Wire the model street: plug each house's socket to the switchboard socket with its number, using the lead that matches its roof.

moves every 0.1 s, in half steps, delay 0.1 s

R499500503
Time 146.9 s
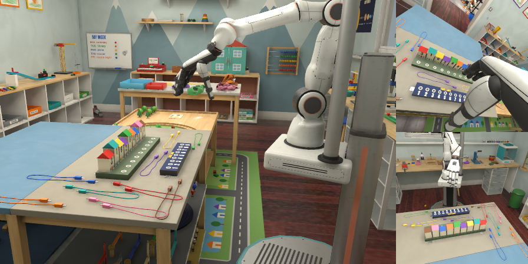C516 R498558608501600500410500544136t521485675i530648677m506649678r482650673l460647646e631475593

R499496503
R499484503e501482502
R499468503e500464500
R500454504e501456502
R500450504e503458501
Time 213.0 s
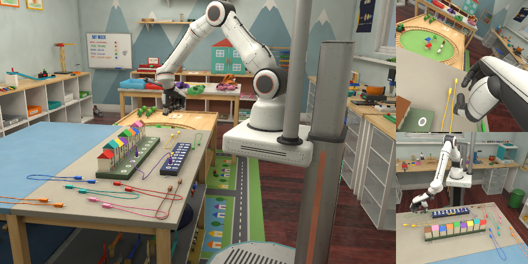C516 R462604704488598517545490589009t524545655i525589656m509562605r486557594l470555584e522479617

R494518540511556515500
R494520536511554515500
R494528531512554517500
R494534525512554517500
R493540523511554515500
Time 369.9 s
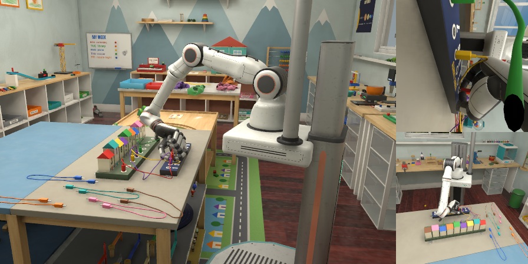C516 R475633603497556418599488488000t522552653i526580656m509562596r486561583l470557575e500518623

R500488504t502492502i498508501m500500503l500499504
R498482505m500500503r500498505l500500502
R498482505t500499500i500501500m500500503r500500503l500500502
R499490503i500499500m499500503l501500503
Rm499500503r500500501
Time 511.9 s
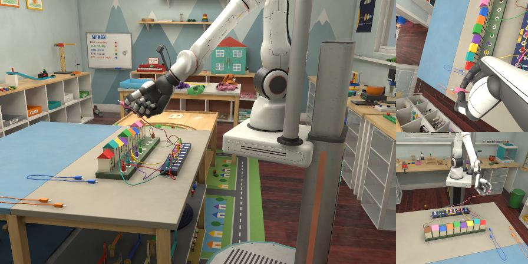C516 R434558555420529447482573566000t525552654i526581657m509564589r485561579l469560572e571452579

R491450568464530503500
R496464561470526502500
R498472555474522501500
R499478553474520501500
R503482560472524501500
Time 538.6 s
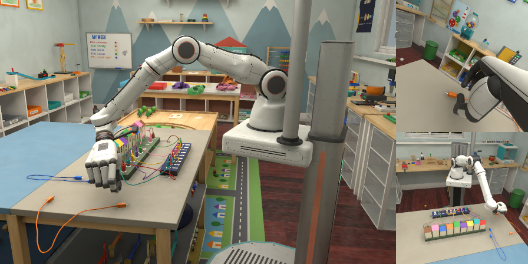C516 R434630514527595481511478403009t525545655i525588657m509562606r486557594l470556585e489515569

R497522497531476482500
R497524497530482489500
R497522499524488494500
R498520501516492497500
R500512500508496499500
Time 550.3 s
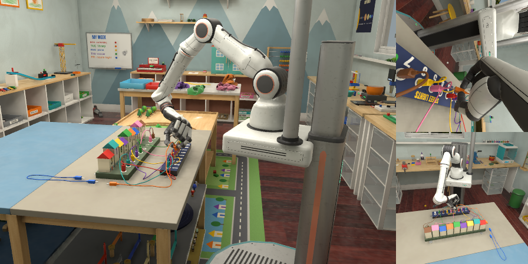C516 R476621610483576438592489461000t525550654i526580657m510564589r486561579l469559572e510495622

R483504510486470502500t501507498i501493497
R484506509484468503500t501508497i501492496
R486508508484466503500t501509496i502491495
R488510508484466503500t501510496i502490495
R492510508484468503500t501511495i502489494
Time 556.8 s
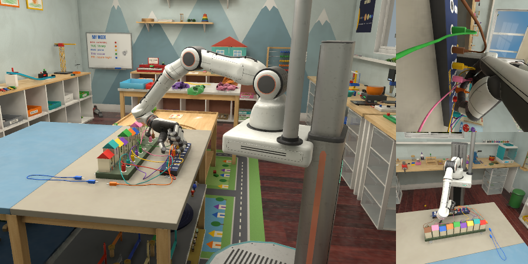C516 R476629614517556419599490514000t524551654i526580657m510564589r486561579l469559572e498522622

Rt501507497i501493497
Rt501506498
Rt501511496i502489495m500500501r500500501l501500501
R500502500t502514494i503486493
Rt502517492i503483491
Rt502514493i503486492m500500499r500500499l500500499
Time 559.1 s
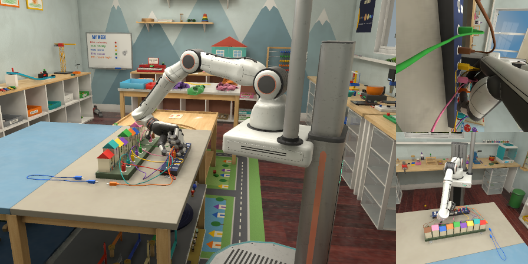C516 R476632614517556419599490514000t519553653i526581658m510564589r486561579l469559572e497525622

R498494501
R498494501
R499496503498500501500
hold
hold
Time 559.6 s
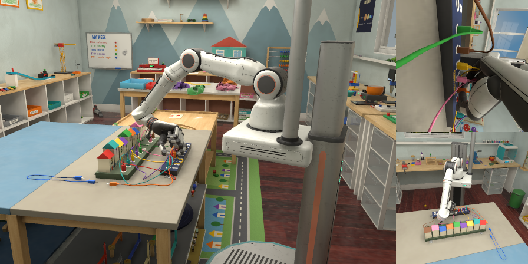C516 R476631613516556419599490513000t522553653i526580658m510564589r486561579l469559572e497524622

hold
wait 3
R497504503
R497510503
R497512503
R496514502
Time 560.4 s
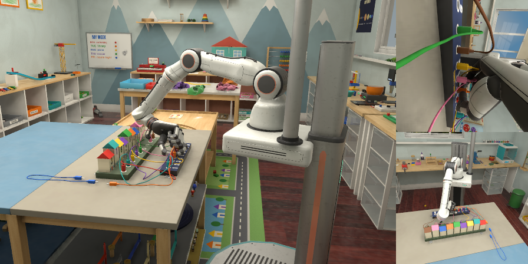C516 R476632614517556419599490514000t520553653i526580658m510564589r486561579l469559572e497525622

R496514502
hold
hold
R498512501
R498514501
hold
R498516501
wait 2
R498512501
R498510501
R498506501
R498504501
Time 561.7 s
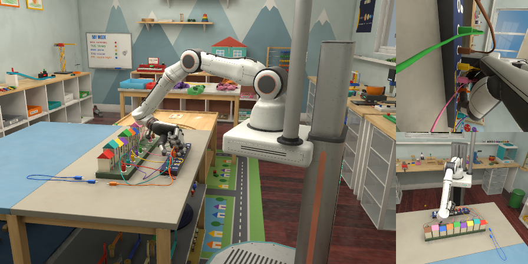C516 R476632614517556419599490513000t519554653i526581658m510564589r486561579l469559572e497525622

hold
hold
R499502503500500500500
hold
hold
hold
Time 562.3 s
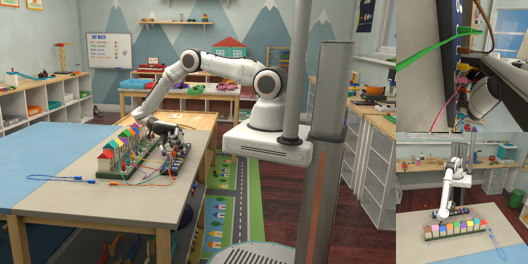C516 R476632614517556419599490513000t520553653i526580658m510564589r486561579l469559572e497524622

R496504502498498501500t508526486i506472481m500500501l500500501
R496506502t506515492i504484488m499499506r500498503l501500503
Rt504498499i500501496m499497511r500497509l502496506
R496506502500502500500t503490502i498510499m499499509r500497512l501496510
R499504503t503488503i495511500m500500509r500498510
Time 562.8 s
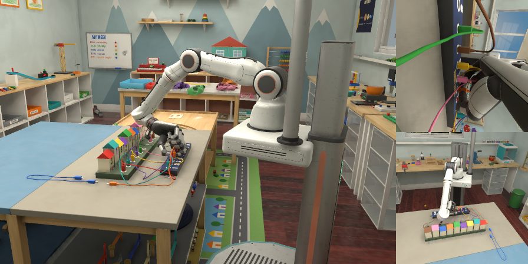C516 R476632613517556419599490513004t524548653i526586656m509562599r486557589l469555580e497525622

R499496503t502489503i497510501m500501507r500500506l500500505
R499490498t501496501i499503500m500499505r500500503l501500503
R499486492t500500499i500499500m500500502
R497486484m500500501
R496488480
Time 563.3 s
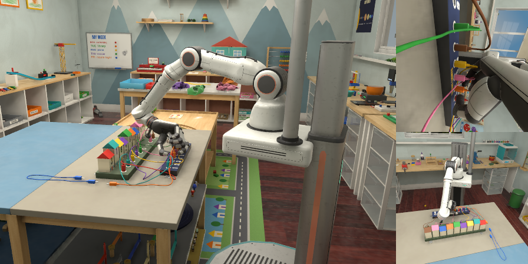C516 R476629611516556419599491513013t525542654i524592657m509561605r486557594l470555584e497521621

R496496476
R497502473t500501501
R496506476
R496510480m500501501
R496512486
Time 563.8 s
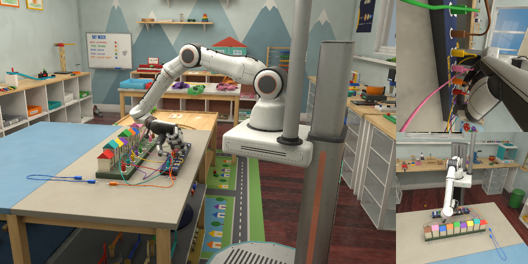C516 R475629604516556419599490513012t525543655i524591657m509561605r486557594l470555585e496519618

R499510494
R500506500
hold
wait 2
R498504501t500504500i501495500
R498506501500498500500
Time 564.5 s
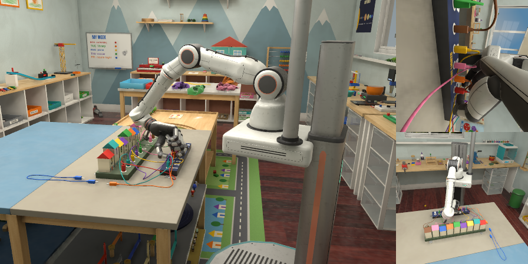C516 R475630603516556419599490513012t525543655i524591657m509562606r486557594l470555585e496519617

R499506503t500504500i501494500
R499506503i500494500
Rt499502500i500494500
Rt500503500i501494500
Rt500503500i501494500
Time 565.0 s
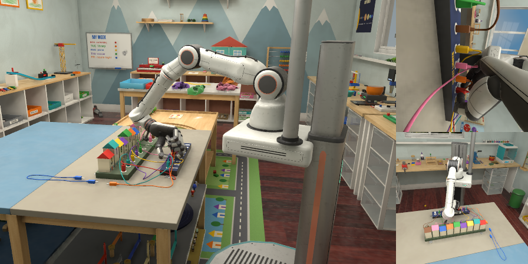C516 R475631603517556419599490514003t524548655i525583657m509562606r486557594l470555585e495520617

Rt500504499i500499499
Rt501511495i502488494m500500498r500500498l500501498
Rt503522488i505478486m500499495r500500496l501500496
R497502503t504530482i506470480r500500496l501501496
Rm500500495r500500496l501501496
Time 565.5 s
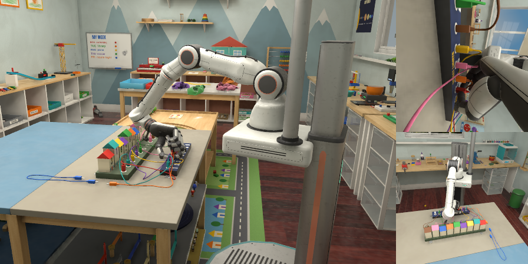C516 R475631603517556419599490514000t524551655i526579656m509562603r486557591l470555582e495520617

Rm500500495r500500496l501501496
Rr500500496
R497502503m500500496r500501496l500501497
R497506503t505530482m500500496r499501496l500501497
R497510503
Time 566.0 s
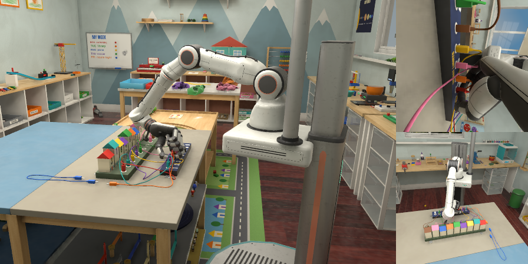C516 R475631603517556419599490514000t524551655i527578656m509562597r486557585l470557576e495520617

R497514503m500500496r499501496l500501497
R497516503m500500496
R497518503
R497520503497500499500m500501497r500502498l500501499
hold
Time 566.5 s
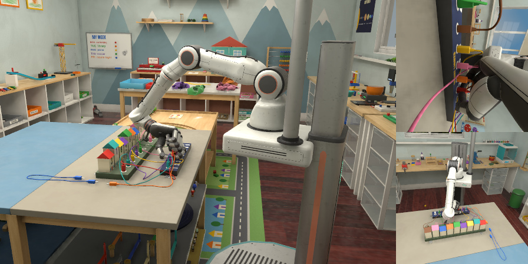C516 R475632603517557420599491514000t521552654i526579656m509562591r486558581l469558573e495521617

hold
hold
R499510503
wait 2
R497506503497498499500t508525486i505475483r500501500l500500501
R497504503497496499500t506511494i502489492m500499506r500498503l501499502
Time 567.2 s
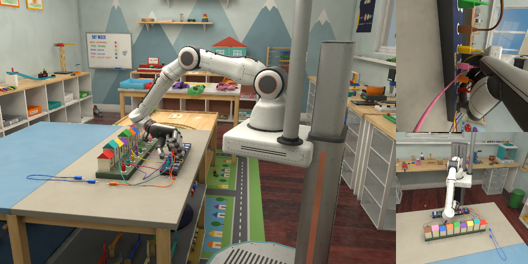C516 R475632603517557420599490514000t520552654i526579657m509563590r486560580l469559572e495521617

R497504503496498500500t504493501i499508498m500497511r500498507l501498506
R499504503t504487503i498514500m500499510r500497512l501497507
R499500503498502501500t503485503i498515501m500500507r500499510
R499494503t501491500i498513501m500501506
R498480505502504499500t500498499i499505501m499501508r500500503l500500502
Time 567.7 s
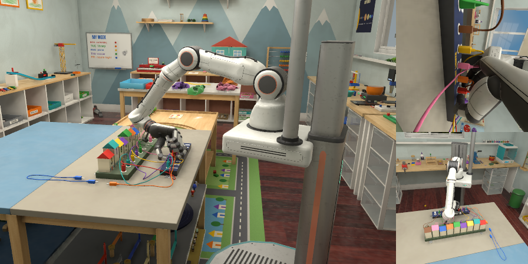C516 R475632603517556419599491514017t525539656i524593656m509561601r486557592l469556580e495521617

R497466508504512498500i500499500m499501508l500500502
R496462506511530495500m500501502l500500502
R496468502517544490500m500500498l501500502
R494472501519552485500i500498500l501500502
R491472500519554483500
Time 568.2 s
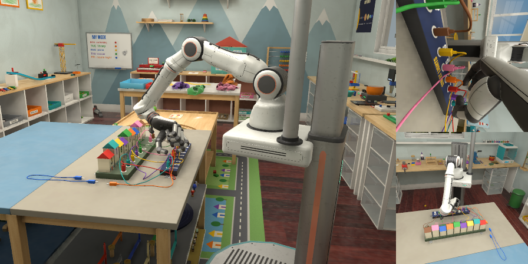C516 R473624604500565424598486488018t525539655i524595656m509562607r486557594l469556583e502507620

R488474499516552482500l500499501
R488476497515552480500
R487480495515552480500
R487480495514552478500
R484480494512554477500
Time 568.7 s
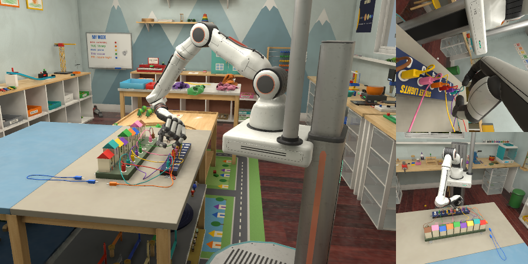C516 R469618603479579442577476440017t525539655i524594657m509562606r486557594l469555584e511493621

R482482493509552476500
R482482493509552476500
R481482491509552476500
R481484491506552475500
R480486489504552474500
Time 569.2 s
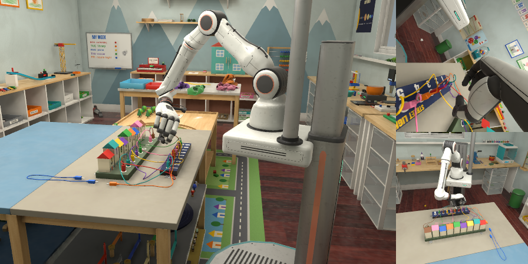C516 R465613601475589463533472410017t525539655i524594657m509562606r486557594l469555584e518483618

R478486490504552474500
R477486488504552474500
R477486488502554475500
R477488488500554476500
R477490488498552477500
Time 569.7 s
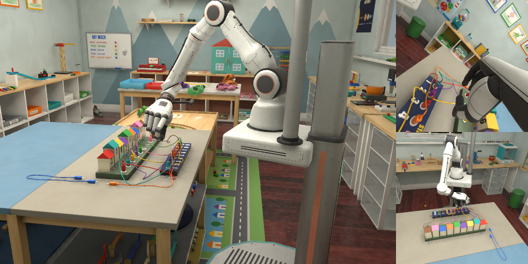C516 R459609599483596477478474406017t525539655i524594657m509562606r486557594l469555584e524474612

R476490486497552477500
R476490485496552476500
R478492486496552476500
R476494485495552478500
R476492485494552481500
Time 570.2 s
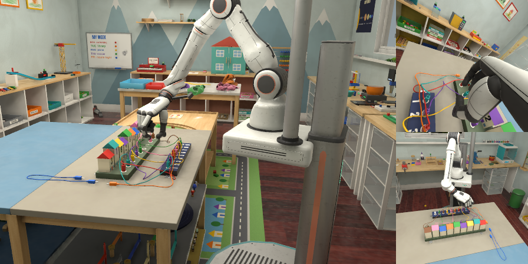C516 R454607595496598479431483430017t525539655i524594657m509562606r486557594l469555584e529468604

R477494484493552479500
R477494484491554480500
R475494483492554482500
R477496482492554482500
R477496482490554483500
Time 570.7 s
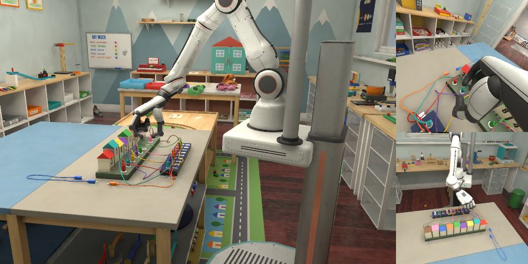C516 R448605589503596472404496473017t525539655i524594657m509562606r486557594l469555584e533464597

R478498481488554483500
R478498479489554485500
R478500479489554485500
R478500479487554486500
R479500478488554488500
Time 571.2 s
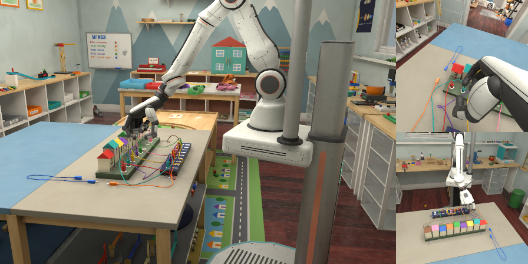C516 R442604583500591459404511524017t525539655i524594657m509562606r486557594l469555584e535461589

R479500478489552490500
R479500478491548491500
R481502482497532493500
R483500486505518496500
R483500486510510498500
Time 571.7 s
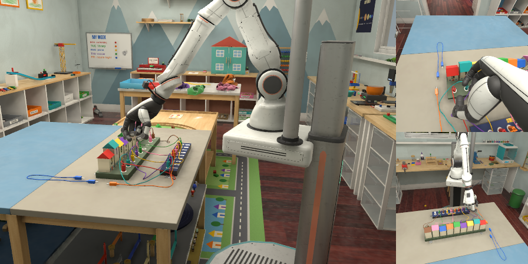C516 R437604576490589455422522559017t525539655i524594657m509562606r486557594l469555584e535461583

R484502483512508497500
R485502485510508498500
R485502487507510497500
R486504484507514497500
R485506481507520497500
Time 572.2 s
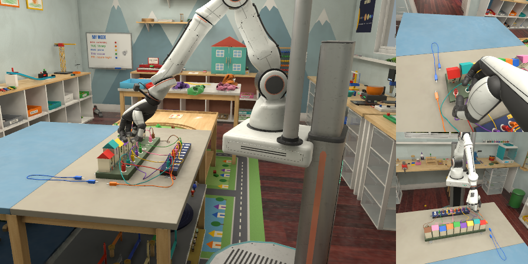C516 R433605572489592464429518568017t525539655i524594657m509562606r486557594l469555584e533462578

R478508475510526498500
R476512471510534498500
R475518463512544497500
R475522459513552499500
R477526458514556502500
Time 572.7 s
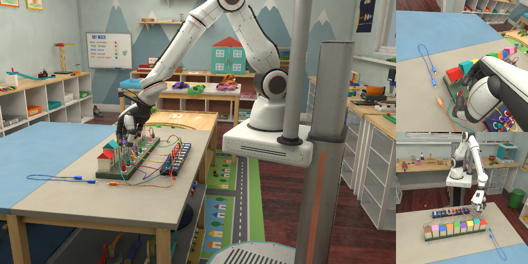C516 R427608565481596478456512589017t525539655i524594657m509562606r486557594l469555584e524468567

R478530461513556505500
R480534465513556505500
R484536468511556506500
R487538471510556509500
R489538476509556511500
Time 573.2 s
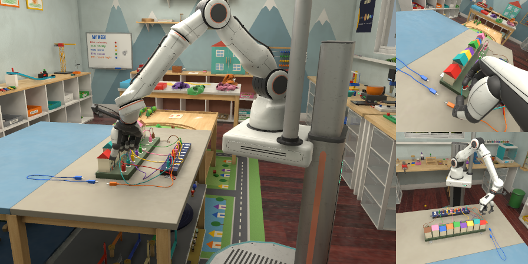C516 R422615556471596503508499600017t525539655i524594657m509562606r486557594l469555584e509486550

R491540480508556512500
R493542484508556512500
R494546485505556511500
R493546490503554512500
R494540496501548513500
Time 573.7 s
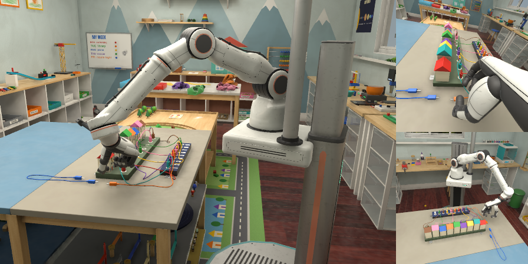C516 R420626551469591527558495581017t525539655i524594657m509562606r486557594l469555584e498512542

R497536499500540511500
R496534502498526505500
R497532503498510501500
R497518503498502501500
hold
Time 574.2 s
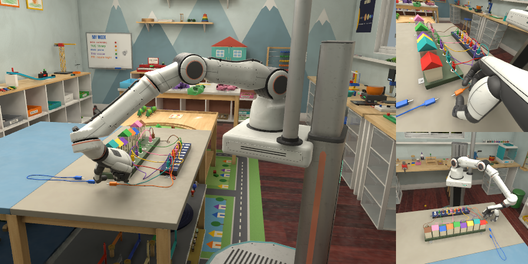C516 R420635550472589536577498563017t525539655i524594657m509562606r486557594l469555584e494526541

hold
R500502504
R500502504
R501502508500498500500t500503499i501496499m500500499r500500499
R503502512t500501500i500499500r500501500
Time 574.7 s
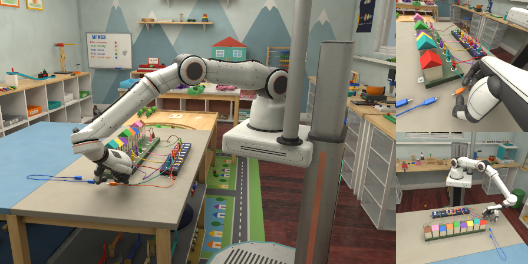C516 R420635550472589536577499563017t525539655i524594657m509562606r486557594l469555584e494525542

R506502513t500504498i501496498m500500498r500500498l501500499
R506504513500498500500t499500500i500501500m500500501r500500501l501500500
R504506514t500499500m500500501
R506506513501496502500r500500501l500500501
R503506512499496503500
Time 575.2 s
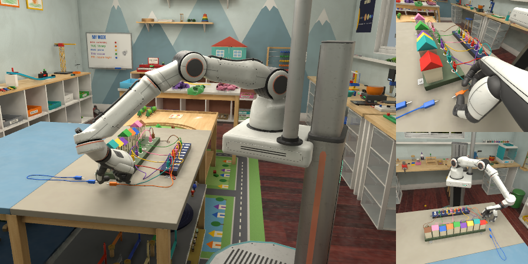C516 R421635553471589536576499565015t524541654i525593656m509562605r486557594l470555584e495522542

R504508509499496503500
R503512507500498500500
R502512504
R502512504
R500512504
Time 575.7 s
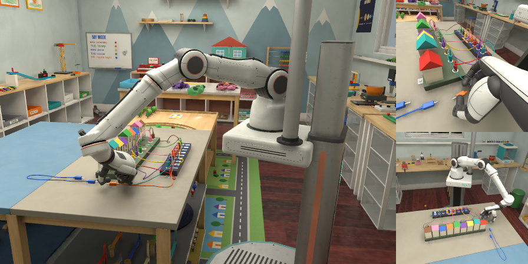C516 R421638554469588535574500567016t524540654i525593656m509562605r486557594l470555585e495521542

R500514504
R499512503
R500512500
R500510500
R501508502
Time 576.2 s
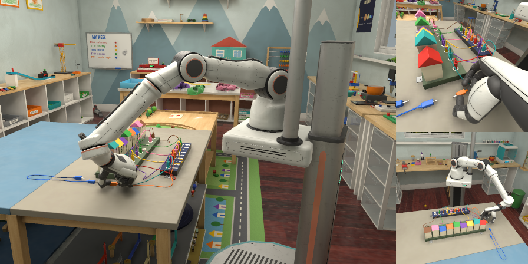C516 R421641554469588535574500567016t524540654i525593656m509562605r486557594l470555585e494524542

R499506503
R499506503
R500508504i499500500
R499508503
R501502502i499500501
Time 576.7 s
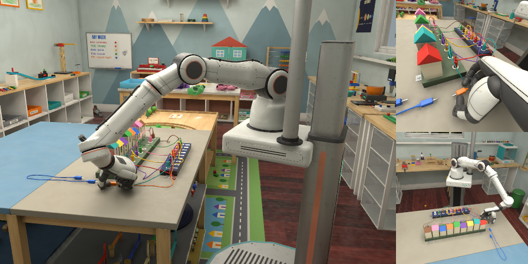C516 R421642554469588535574500567015t525540654i525593656m509562605r486557594l470555585e494525542

R501500502
hold
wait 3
R499502503500498500500t500502500i500498500
Rt500505500i501495500
hold
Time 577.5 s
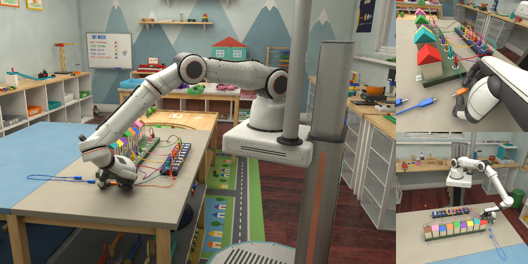C516 R421642554469588535574500567014t525541654i524592657m509562605r486557594l470555585e494524542

Ri501495500
Rt499502500i500495500
R502502504t500502500i500495500
Rt500502500i500495500
R499502503498502501500t500503500i500495500
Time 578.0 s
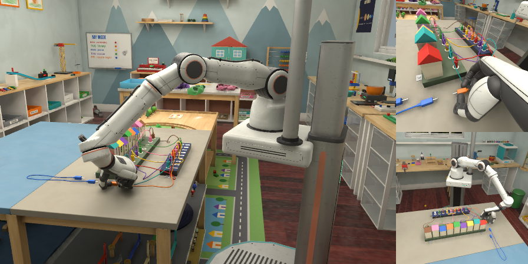C516 R421642554468588535574500568006t524546655i525585657m509562605r486557594l470555585e494524542

Rt500504500i501495500
Rt500504500i501494500
Rt500502499i500497498r500500499
Rt501507497i501493496m500500496r500500496l500501497
Rt501511495i502489494l501501496
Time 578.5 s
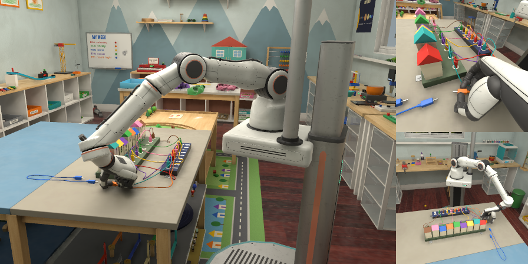C516 R421642554468588534574500567001t524548655i526580657m509562605r486557594l470555585e494524542

Rt501509496i502491496m500500495r500500496
Rt500505498i501495498m500500495r500500496l501501496
Rr500500496
Rm500500496r500500496l501501497
Rm500500496r500501496l500501497
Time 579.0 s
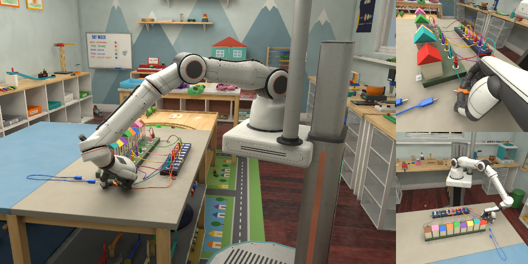C516 R421642554468588534574500567000t525549654i526579656m509562598r486557587l470557578e494524542

hold
Rm500500496r499501496l500501497
Rm500500496r499501496l500501497
hold
R502500504m500501497r500502498l500501498
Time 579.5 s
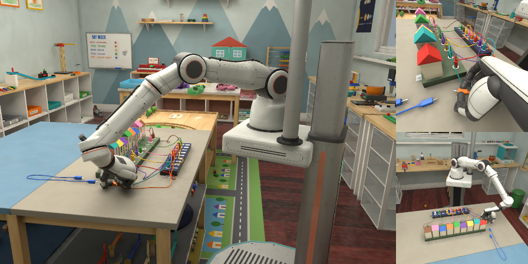C516 R421642554468588534574500567000t525549654i526579656m509562591r486558581l469559574e494524542

hold
R501502502
Rm500501499r499502499
hold
R501500502
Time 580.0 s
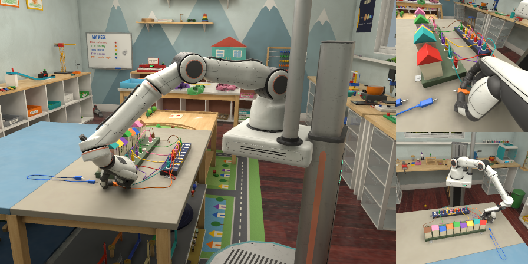C516 R421642554468588534574500567001t525549654i526579656m509564589r485561579l469559572e494524542

R502494504
R503488503
R503480503
R505476502
R505472502
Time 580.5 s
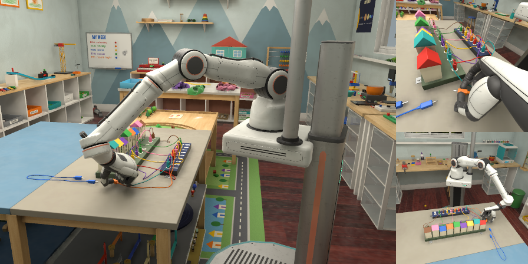C516 R422638554468588534574501567001t525549654i526579656m509564589r485561579l469559572e495520543

R505470502
R503480501
R499494503
hold
R500502504
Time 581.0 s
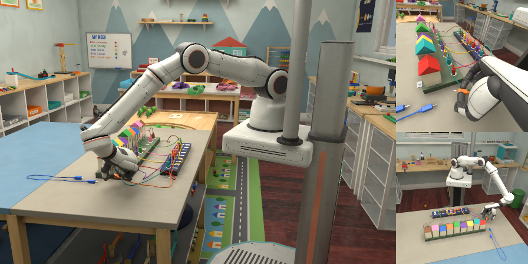C516 R423633554468588534574501567001t525549654i526579656m509564589r485561579l469559572e496516543

R501498502
R499474503491506500500
R499444503478514501500
R498410505464522503500t500506497i501494497
R500386504456528504500t500506498
